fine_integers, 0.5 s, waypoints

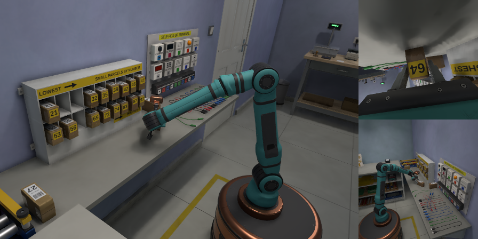R 724 -24 47, 13 -86 -49, 99 15 0, 49. Base. Camera 386 1201 728, 15 -88 -46, -97 -21 9
72408,-2396,4745,14294,16709,-8390,4890,0,0,0

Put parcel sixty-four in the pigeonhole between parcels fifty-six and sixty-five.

72374,-2424,4728,14294,16718,-8388,4090,-6,-12,1
